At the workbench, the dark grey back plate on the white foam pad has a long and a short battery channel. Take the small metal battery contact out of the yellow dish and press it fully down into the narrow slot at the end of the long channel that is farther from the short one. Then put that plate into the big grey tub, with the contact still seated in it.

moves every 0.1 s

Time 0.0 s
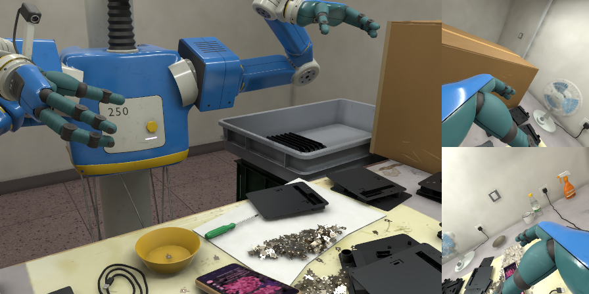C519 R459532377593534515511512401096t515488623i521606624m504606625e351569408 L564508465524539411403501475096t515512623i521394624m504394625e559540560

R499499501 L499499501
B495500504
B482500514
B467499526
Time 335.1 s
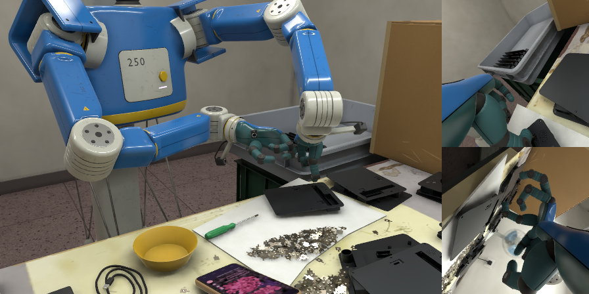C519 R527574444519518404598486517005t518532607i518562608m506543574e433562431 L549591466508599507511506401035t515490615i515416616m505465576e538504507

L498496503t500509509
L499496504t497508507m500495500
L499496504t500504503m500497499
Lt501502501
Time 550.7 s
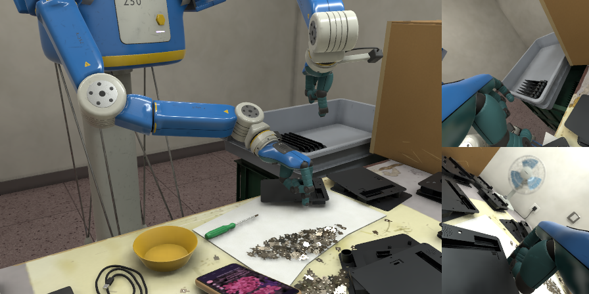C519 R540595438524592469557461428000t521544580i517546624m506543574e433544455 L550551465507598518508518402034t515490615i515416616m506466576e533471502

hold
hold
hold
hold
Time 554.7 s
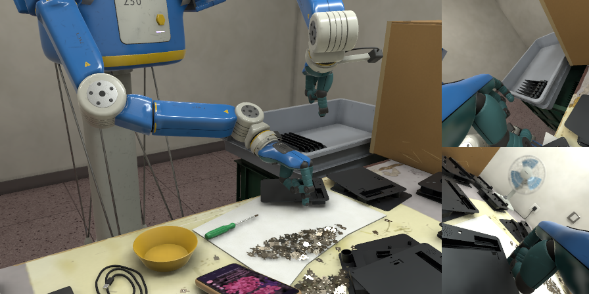C519 R540595438524592469557461428000t521544580i517546624m506543574e433544455 L550551465507598518508518402034t515490615i515416616m506466576e533471502

hold
hold
hold
hold
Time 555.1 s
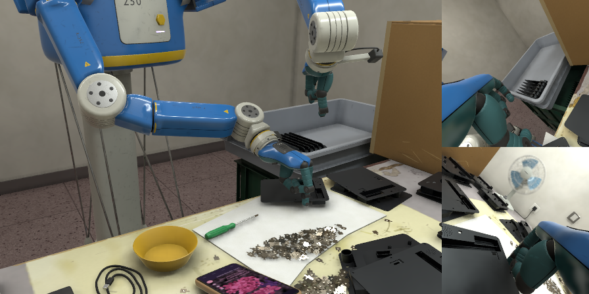C519 R540595438524592469557461428000t521544580i517546624m506543574e433544455 L550551465507598518508518402034t515490615i515416616m506466576e533471502

hold
hold
hold
hold
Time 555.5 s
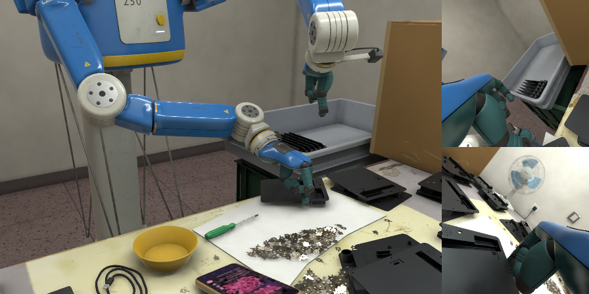C519 R540595438524592469557461428000t521544580i517546624m506543574e433544455 L550551465507598518508518402034t515490615i515416616m506466576e533471502

hold
hold
hold
hold
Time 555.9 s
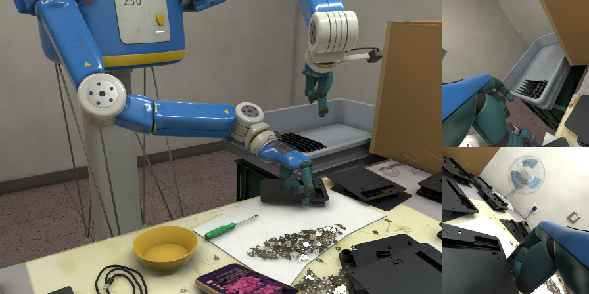C519 R540595438524592469557461428000t521544580i517546624m506543574e433544455 L550551465507598518508518402034t515490615i515416616m506466576e533471502

hold
hold
hold
hold
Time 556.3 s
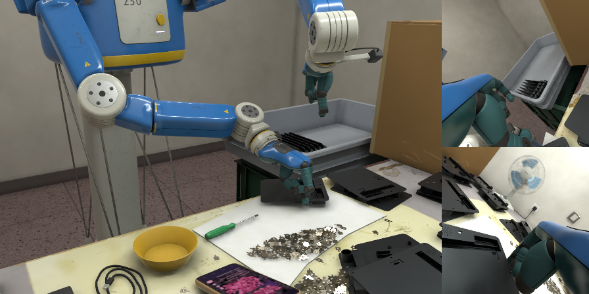C519 R540595438524592469557461428000t521544580i517546624m506543574e433544455 L550551465507598518508518402034t515490615i515416616m506466576e533471502

hold
hold
hold
hold
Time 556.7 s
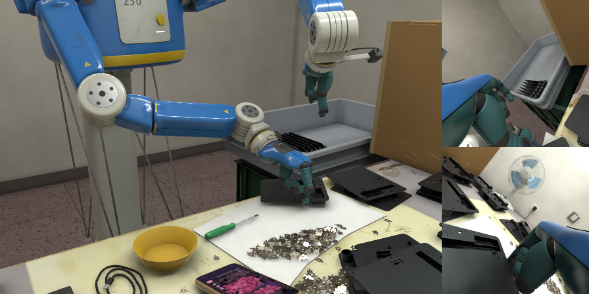C519 R540595438524592469557461428000t521544580i517546624m506543574e433544455 L550551465507598518508518402034t515490615i515416616m506466576e533471502

hold
hold
hold
hold
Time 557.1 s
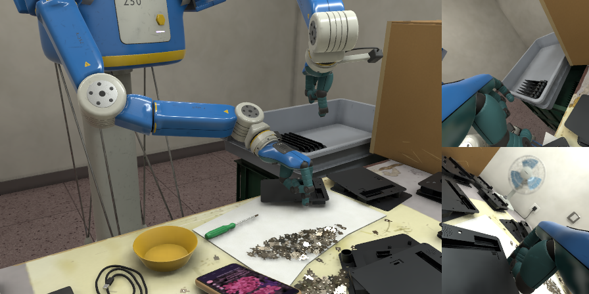C519 R540595438524592469557461428000t521544580i517546624m506543574e433544455 L550551465507598518508518402034t515490615i515416616m506466576e533471502

hold
hold
hold
Lt500503503i501496504m500499507
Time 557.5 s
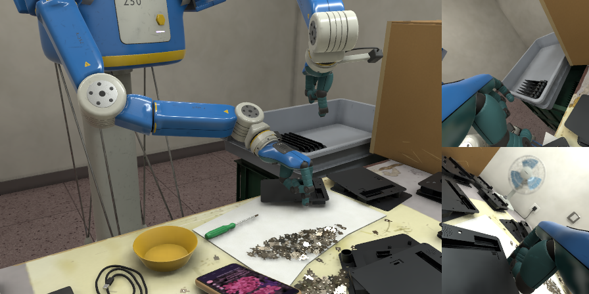C519 R540595438524592469557461428000t521544580i517546624m506543574e433544455 L550551465507598518508518402034t515490615i515416616m506466576e533471502

Lt501509507i502488508m499489527
Lt500516508i504484508m498459545
Lt499517505i505485504m499438540
Lt500511502m499450521
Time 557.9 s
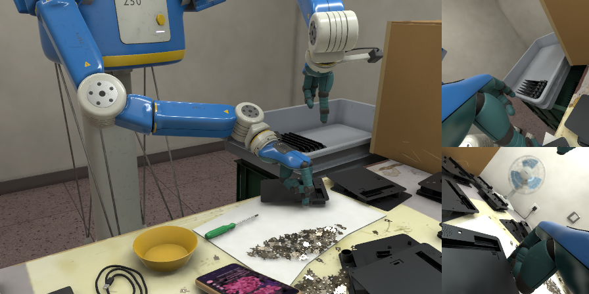C519 R540595438524592469557461428000t521544580i517546624m506543574e433544455 L550551465507598518508518402078t515506623i519398625m505429622e533471502

Lt501506500i502497500m500467504
Lt500502500i501499500m500484499
hold
hold
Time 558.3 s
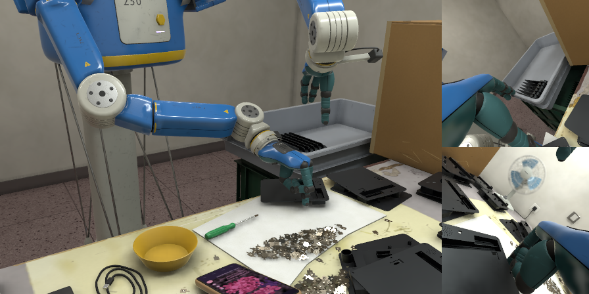C519 R540595438524592469557461428000t521544580i517546624m506543574e433544455 L550551465507598518508518402096t515512623i521394624m504395626e533471502

R500488499 Lt500491501i500505501m500505499
R499478496 Lt500484501i500515501m500511499
R490469489498500498500 Lt500485501i500514501m500512500
R478466482495500496500e476499478 Lt500488500i500511500m500513500
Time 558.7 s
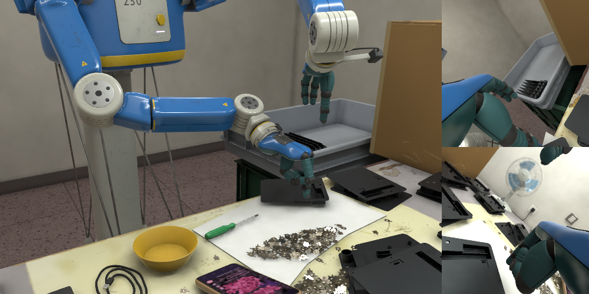C519 R539588436525592469556460428000t521544580i517546624m506543574e431544452 L550551465507598518508518402077t515498624i521408626m504404625e533471502

R467466476493500495500e465500473 Lt500487500i500511500m500513501
R461467473493500495500e460499473 Lt500486500i500511500m500512500
R456470472493501495500e455498476 Lt500487500i500511500m500512500
R454473472494501495500e453495479 Lt500491500i500511500m500512500
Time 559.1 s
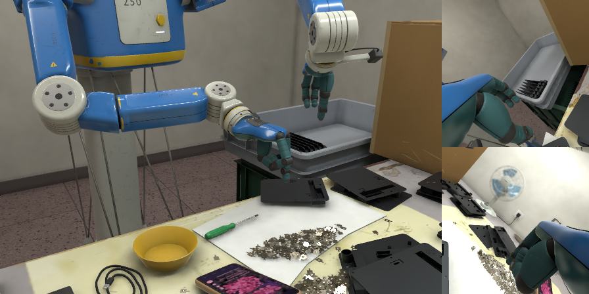C519 R525575425531586460553450432000t521544580i517546624m506543574e414544441 L550551465507598518508518402047t515483625i521421626m504420625e533471502

R451477474494501495500e450493481 Lt500495499i500505499m500502499
R450481475495502496500e449491484 Lt500499500i500504500m500504500
R448483475495502497500e448489486 Lt500494499i500506499m500503499
R448483475496502497500e448485488 Lt501483496i500513497m500508498
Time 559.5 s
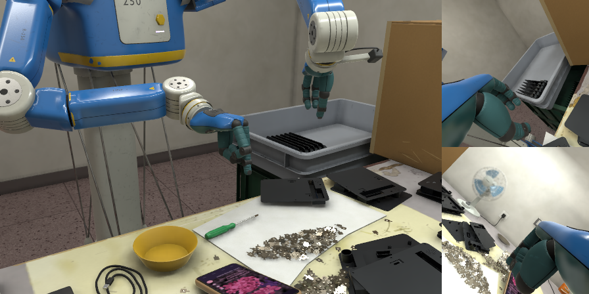C519 R504567415535581454549442435000t521544580i517546624m506543574e393540435 L550551465507598518508518402035t515477624i521428625m504427625e533471502

R448484475496502497500e448481490 Lt500498500i500502500m500501500
R449484475495502497500e448477493 Lt500506501i500496501m500500501
R451485477495502497500e452476495 Lt499510502
R456486480496501497500e457475497
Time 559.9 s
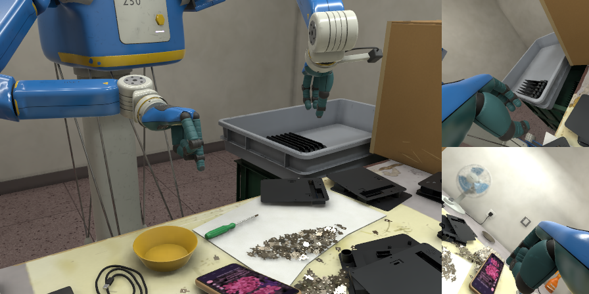C519 R486561406537577449545437437000t521544580i517546624m506543574e371531432 L550551465507598518508518402030t515474624i521431625m504429625e533471502

R467489485497501498500e468480499
R478492490498501499500e480486500
R489495496e491493500
Re497498500
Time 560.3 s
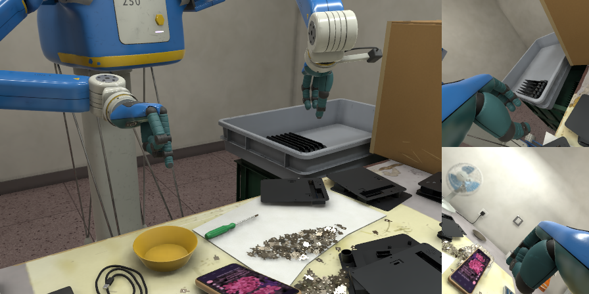C519 R473557400539575446543433439000t521544580i517546624m506543574e361524432 L550551465507598518508518402033t515478624i521429625m504429625e533471502

hold
hold
hold
hold
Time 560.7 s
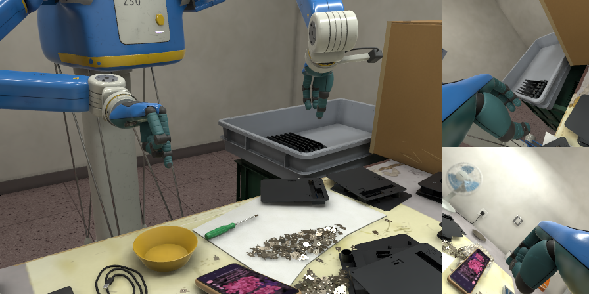C519 R473557400538575446543433439000t521544580i517546624m506543574e361525432 L550551465507598518508518402033t515478624i521429625m504429625e533471502

hold
L500498502
hold
hold
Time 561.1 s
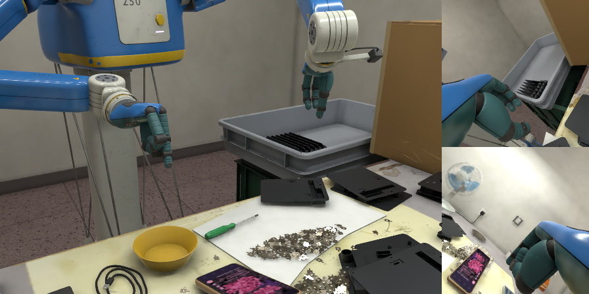C519 R473557400538575446543433439000t521544580i517546624m506543574e361525432 L550551465507598518508518402033t515478624i521429625m504429625e533471502

L500499502
hold
hold
hold
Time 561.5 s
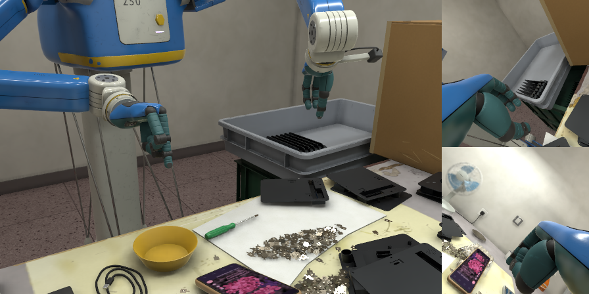C519 R473557400538575446543433439000t521544580i517546624m506543574e361525432 L550551465507598518508518402033t515478624i521429625m504429625e533471502

hold
L499502502499500502500
L496508502497501505500
L492514501494502508500
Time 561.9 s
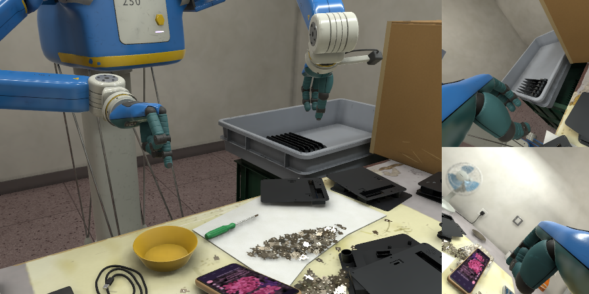C519 R473557400538575446543433439000t521544580i517546624m506543574e361525432 L549552465505598518507517402033t515478624i521429625m504429625e534472503

L489520501491503512500e507502508
L485525501488503515500e510503510
L480528500486504518500e512506513
L475529499483504520500e514507514
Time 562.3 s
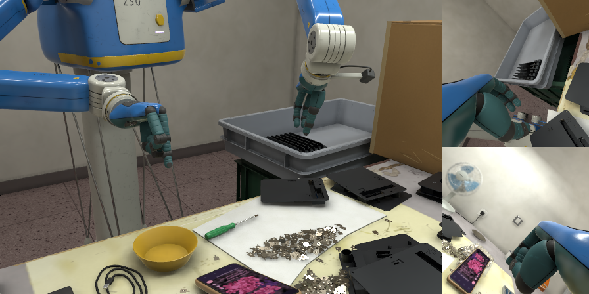C519 R473557400538575445543433439000t521544580i517546624m506543574e361525432 L542562464484599502500503400033t515478624i521429625m504429625e538473507

L471531498480503522500e517509518
L468528497477502522500e518508521
L465527496475502522500e518510525
L463522495472501521500e519511528
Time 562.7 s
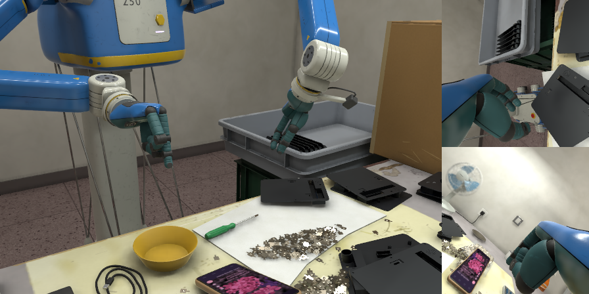C519 R473557400538575446543433439000t521544580i517546624m506543574e361525432 L528575462455586476500473404034t515478624i521429625m504429625e545476515

L463517495471499520500e518511530
L465511495469497518500e518513532
L469505495468494515500e517511534
L474500496469491511500e516511537
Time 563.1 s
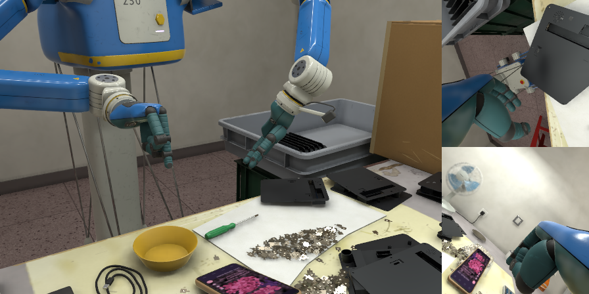C519 R473558400538575446543433439000t521544580i517546624m506543574e361525432 L513579458438555444515438423034t515478624i521429625m504429625e552481527

L481494498470489507500e514511537
L487491500471487504500e513512541
L495488503473485500500e511510541
L501488507477484496500e509509541
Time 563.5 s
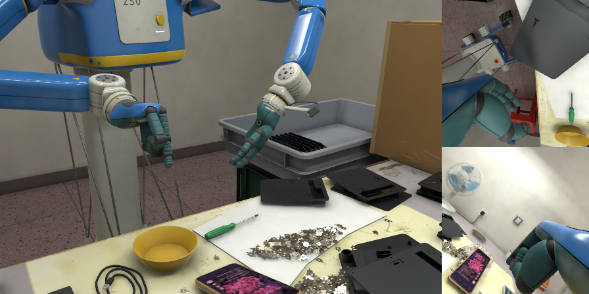C519 R473557400538575446543433439000t521544580i517546624m506543574e361525432 L508575456447523418530415457034t515478624i521429625m504429625e557485542

L507487512481483493500e506508538
R500498501 L510488516486482491500
L514489520489482488500
L514490524493483487500e501505535
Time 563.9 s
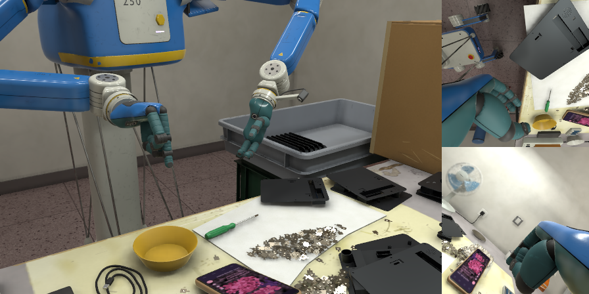C519 R473557400538575445543433439000t521544580i517546624m506543574e361525432 L513570461471509405526405484034t515478624i521429625m504429625e560486557

L515492527496485487500e500503533
L514494529499486487500e499502529
L513494528501488487500e498502527
L511495528503490488500e498500523
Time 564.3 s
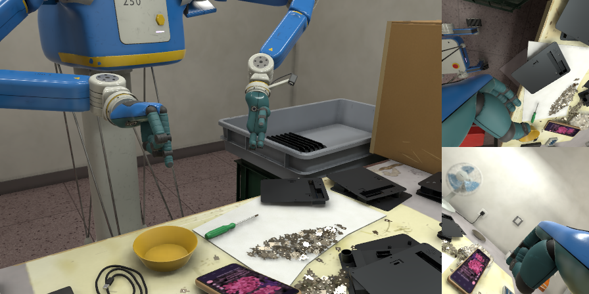C519 R473557400538575445543433439000t521544580i517546624m506543574e361525432 L520568472492509401510401490034t515478624i521429625m504429625e560487569

L509496526504491490500e498499519
L507496523504493491500e498499515
L505496519504495493500e498499513
L503497515504496495500e499499510
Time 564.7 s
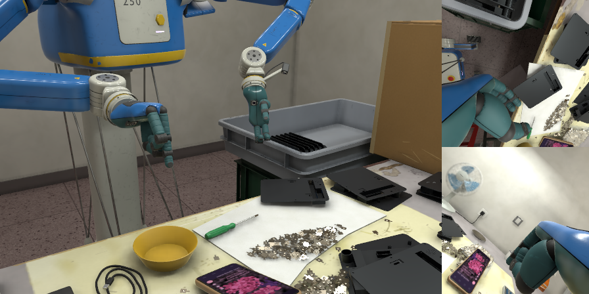C519 R473557400538575445543433439000t521544580i517546624m506543574e361525432 L524567482503515401498401485034t515478624i521429625m504429625e559486576

L502498510502497497500e499500506
L501498505501499498500
hold
L499499500
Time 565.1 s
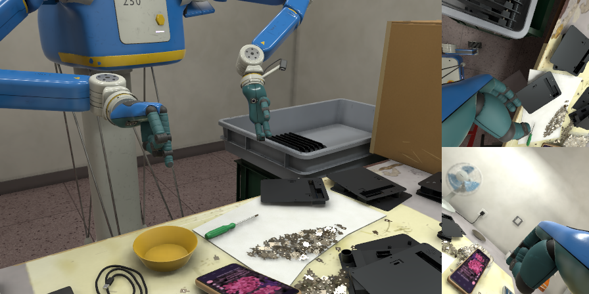C519 R473557400538575445543433439000t521544580i517546624m506543574e361525432 L525567484506518402496402482034t515478624i521429625m504429625e559486578

hold
hold
hold
hold
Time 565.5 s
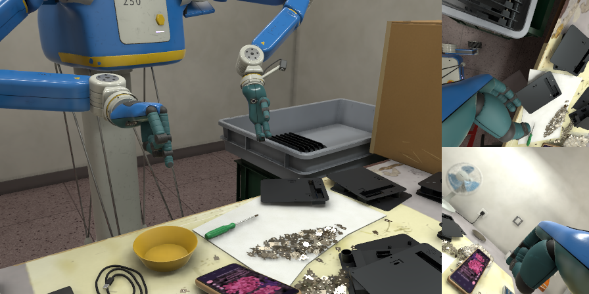C519 R473557400538575445543433439000t521544580i517546624m506543574e361525432 L525567484506518402496402482034t515478624i521429625m504429625e559486578

L499499500
hold
hold
hold
